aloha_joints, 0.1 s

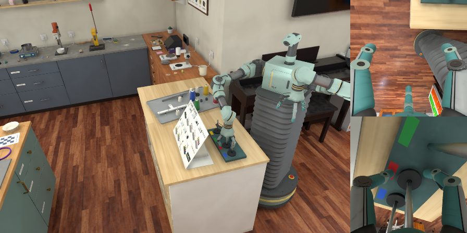R joints 87 22 -111 81 -113 80 71, 550 -119 43, 1 0 -100, -83 56 -1, 72, tips 0 -44 146, 38 22 146, -38 22 146. L joints 117 45 -87 113 -109 128 -64, 404 207 377, 0 0 -100, 0 -100 0, 142, tips 0 82 147, 71 -41 147, -71 -41 147. Torso joints 439. Base. Camera 1721 605 1232, -57 -59 -57, -70 72 -5
[2.044, 0.781, -1.515, 1.973, -1.903, 2.236, -1.118, 1.00, 0.000, 0.082, 0.147, 0.071, -0.041, 0.147, -0.071, -0.041, 0.147, 1.522, 0.383, -1.937, 1.420, -1.966, 1.393, 1.241, 0.51, 0.000, -0.044, 0.146, 0.038, 0.022, 0.146, -0.038, 0.022, 0.146, 0.439, 0.000, 0.000, 0.000]

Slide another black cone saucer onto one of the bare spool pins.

[2.044, 0.781, -1.515, 1.974, -1.902, 2.236, -1.117, 1.00, 0.000, 0.082, 0.147, 0.071, -0.041, 0.147, -0.071, -0.041, 0.147, 1.566, 0.397, -1.932, 1.455, -1.951, 1.426, 1.236, 0.51, 0.000, -0.044, 0.146, 0.038, 0.022, 0.146, -0.039, 0.022, 0.146, 0.439, 0.000, 0.000, 0.000]
